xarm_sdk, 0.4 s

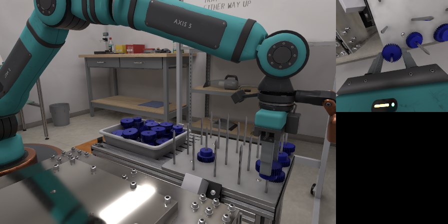R 1041 -132 71, 0 0 -100, 34 94 0, 51. Camera 960 -615 300, -27 93 -25, 96 28 -1
arm.set_servo_cartesian([1041.0, -132.5, 71.5, -180.0, -0.1, 160.2])
arm.set_gripper_position(390)

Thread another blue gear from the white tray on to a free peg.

arm.set_servo_cartesian([1040.2, -131.0, 31.2, -180.0, -0.1, 160.7])
arm.set_gripper_position(506)
